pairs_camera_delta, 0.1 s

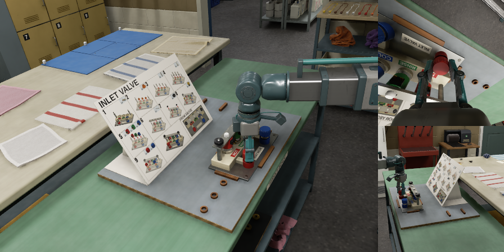R 186 84 1013, 9 84 54, -4 55 -84, 35. Camera 709, -9 -84 -54

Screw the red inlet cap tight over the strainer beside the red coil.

position x=+0 y=+1 z=+0 rotation rx=+0.0 ry=+0.4 rz=+0.3 grip=+10
